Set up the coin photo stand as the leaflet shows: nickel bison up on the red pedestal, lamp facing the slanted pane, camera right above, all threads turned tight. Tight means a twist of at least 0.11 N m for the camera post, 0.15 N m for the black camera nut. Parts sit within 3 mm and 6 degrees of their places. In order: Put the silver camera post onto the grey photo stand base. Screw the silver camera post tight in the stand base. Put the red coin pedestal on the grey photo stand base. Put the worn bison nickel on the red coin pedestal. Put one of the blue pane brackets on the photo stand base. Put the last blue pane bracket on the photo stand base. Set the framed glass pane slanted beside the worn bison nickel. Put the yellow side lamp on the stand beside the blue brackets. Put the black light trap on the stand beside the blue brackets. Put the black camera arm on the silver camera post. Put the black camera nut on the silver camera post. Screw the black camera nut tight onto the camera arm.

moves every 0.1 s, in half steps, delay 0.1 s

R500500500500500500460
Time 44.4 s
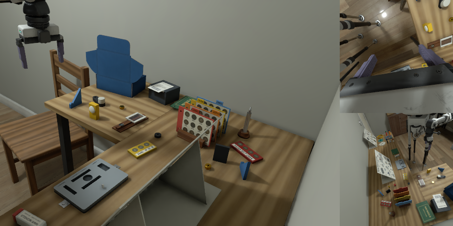C528 R400583478496600504572500569110e315542485

R521500503505504494460
R553500510511512486460
R586498515518518476500
R607498518524522469500
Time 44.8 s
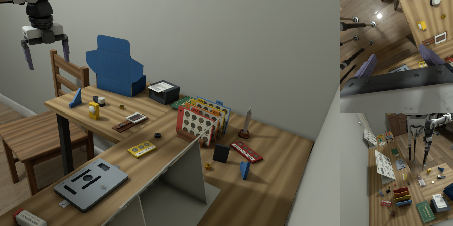C528 R410583479506599512576488563096e319542487

R617496521529524467460
R619496520532524466468e555508529
R616494518531524468500
R605494517529522472500
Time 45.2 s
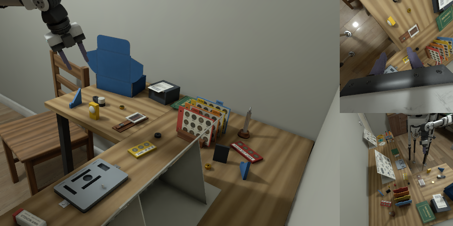C528 R431582483528592527580462547050e328542492

R574494511521514479500
R533498505510506489500
hold
R500500500501500498500
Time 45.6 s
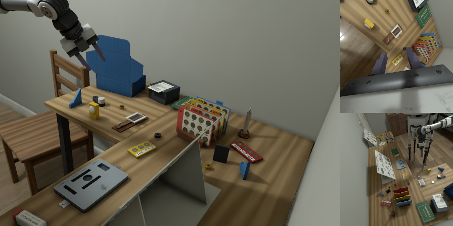C528 R444582485540585534578448535050e336543495

hold
R500500500
B503502498
B510507493
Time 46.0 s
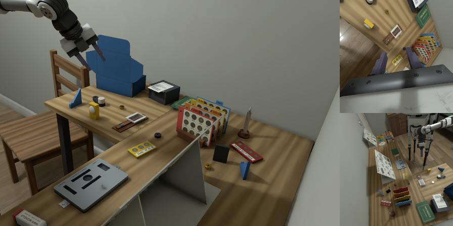C528 R444581485541584535578448534050e335543495

B521515486
B531523478
B540529472
B547533468
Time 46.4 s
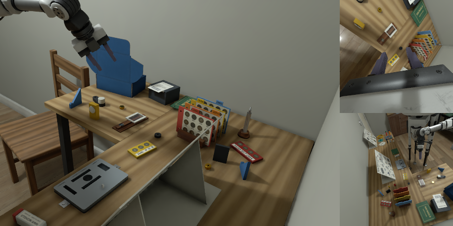C528 R459581487543584532580448530050e351543503

B552536465
B554537463
B554537462
B552536464
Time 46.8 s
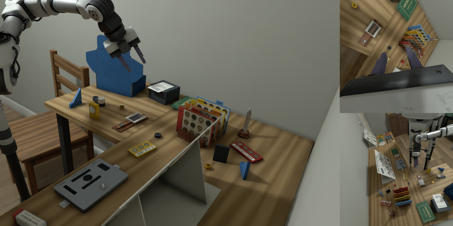C528 R486582489546584527583448521050e380543516

B548533467
B542529471
B533524476
B523517483
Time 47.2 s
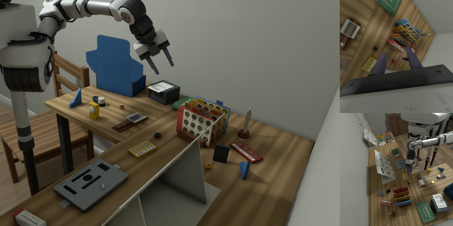C528 R509582489548584523584448514050e405543525

B513509491
hold
hold
hold
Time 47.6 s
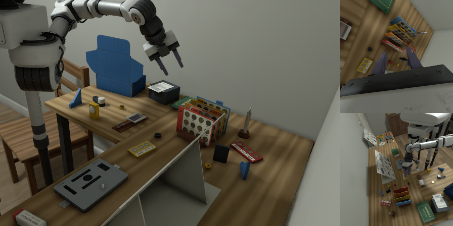C528 R513582488549584523585448513050e410543526

hold
hold
hold
hold
R535510496507504505500e553506501
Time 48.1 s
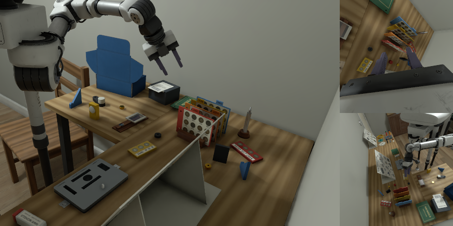C528 R512581488549584523584448513050e410543526

R573520491515510509500e600510498
R599528483515518507500e611514494
R607528483510524502500
R609526481507526497500
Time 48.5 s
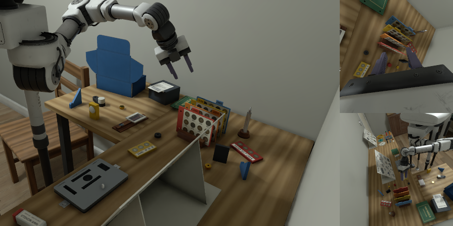C528 R527586486547585525587451501050e430546525

R611528480507528497500
R611528482512524500500
R610530486519518508500
R606532489531508522500
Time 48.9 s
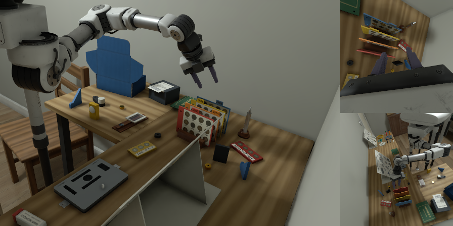C528 R550592483550584522586453482050e450549519

R603534492539498533500
R603532492542494538500
R598534496540496538500
R591538500531502532500
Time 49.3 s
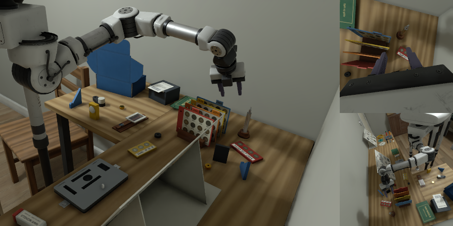C528 R572599481529585544595481473050e479548495

R582544507520508522500
R558548519512508512500
R530548528
R510530522
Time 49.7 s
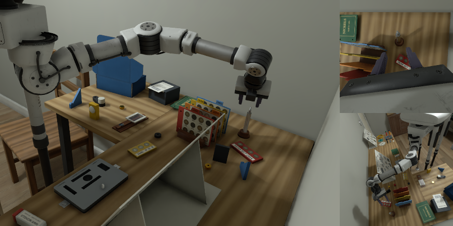C528 R585607482519582554595499469050e490555482

R503512509502500500500
R502500500
hold
hold
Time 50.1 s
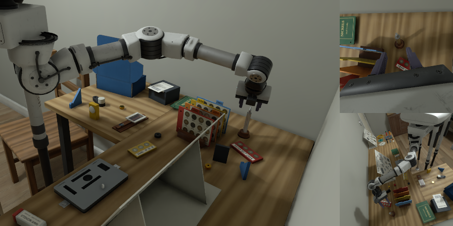C528 R587611485518582555595500469050e491557481

hold
hold
R510518512500500500480
R522538524
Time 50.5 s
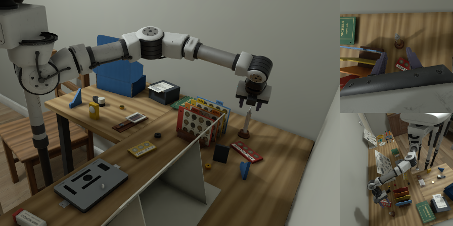C528 R588612486518582555595500469050e491558481

R525562539
R522574547
R517574550502500500500
R516566546
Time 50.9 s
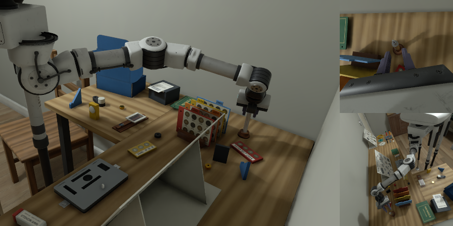C528 R592626495517582555595501469030e494568479

R512552535
R508538524
R504520513
hold
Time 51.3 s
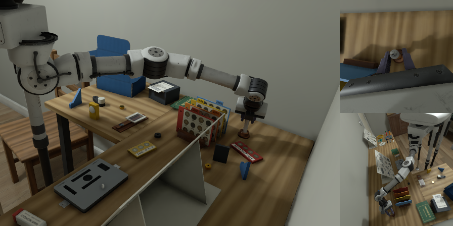C528 R594634501517581556595501469030e495573477

hold
R500500500500500500470
hold
hold
hold
